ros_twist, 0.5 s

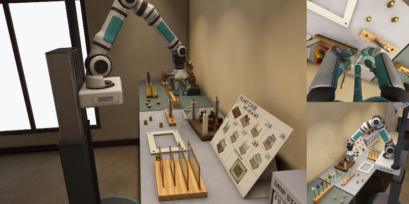R 512 133 1036, 0 -1 -100, 53 85 -1, 38, tips 0 -27 147, 26 -8 146, 16 22 147, -16 22 146, -26 -8 147. Base. Camera 158 -1187 1430, 14 94 -31, 99 -16 -5

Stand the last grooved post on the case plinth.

twist: {linear: {x: -0.056, y: 0.143, z: -0.031}, angular: {x: 0.00, y: 0.00, z: 0.68}}
gripper: {position: 0.038}
thumb: {thumb_x: 0.000, thumb_y: 0.000, thumb_z: 0.000}
index: {index_x: 0.000, index_y: 0.000, index_z: 0.000}
middle: {middle_x: 0.000, middle_y: 0.000, middle_z: 0.000}
ring: {ring_x: 0.000, ring_y: 0.000, ring_z: 0.000}
little: {little_x: 0.000, little_y: 0.000, little_z: 0.000}
cmd_vel: {linear: {x: 0.000, y: 0.000}, angular: {z: 0.000}}
